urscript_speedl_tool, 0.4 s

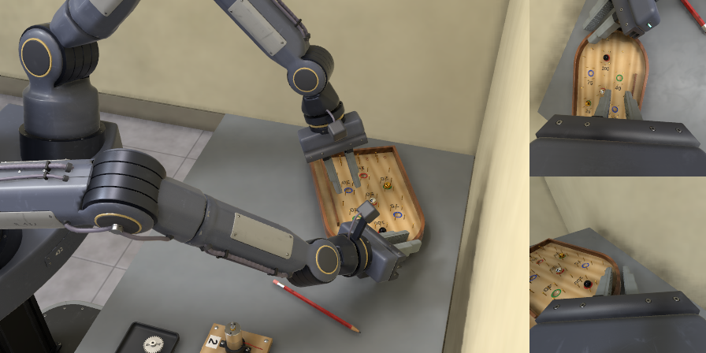R 209 851 778, 77 38 51, 57 -5 -82, 19. L 113 812 890, 28 93 -23, -96 25 -16, 24. Camera 893, -3 66 75, 100 4 0

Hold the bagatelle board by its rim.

speedl(in_tool([-0.003, 0.002, 0.002, 0.00, 0.00, 0.00]), a=5) # right
rq_move(255) # right
speedl(in_tool([0.000, 0.000, 0.000, 0.00, 0.00, 0.00]), a=5) # left
rq_move(200) # left
